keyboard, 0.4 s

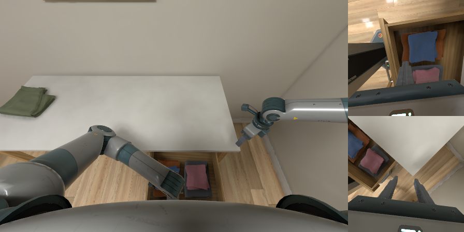R 354 647 297, -1 100 0, 83 1 55, 58. L -5 794 77, 0 100 0, 0 0 100, 0. Base. Head 0 55. Camera 1628, 0 82 57, 100 0 0

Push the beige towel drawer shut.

L> d32 s56 i2
